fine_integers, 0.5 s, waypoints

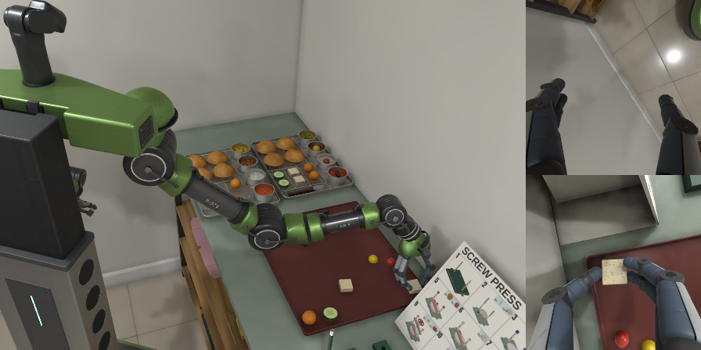R 251 -914 905, -36 -20 -91, -48 87 0, 31, tips 0 -24 145, 12 22 146, -12 25 147. L 414 293 680, 37 7 -93, -93 11 -36, 126, tips 0 75 145, 12 -74 147, -12 -74 147. Base. Camera -820 -727 2002, 78 20 -59, 26 -96 3
25114,-91390,90464,6841,-26422,1428,3070,0,-2431,14536,1152,2194,14630,-1151,2505,14687,41410,29283,67987,-18853,20686,-2815,12610,0,7519,14543,1152,-7409,14653,-1152,-7409,14653,0,0,0

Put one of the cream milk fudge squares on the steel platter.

29072,-80739,94545,10418,-25452,2182,2728,0,-2301,14549,1151,2163,14675,-1151,2266,14643,41404,29305,67959,-18860,20690,-2832,12610,0,7519,14543,1152,-7410,14652,-1151,-7410,14652,4,2,1
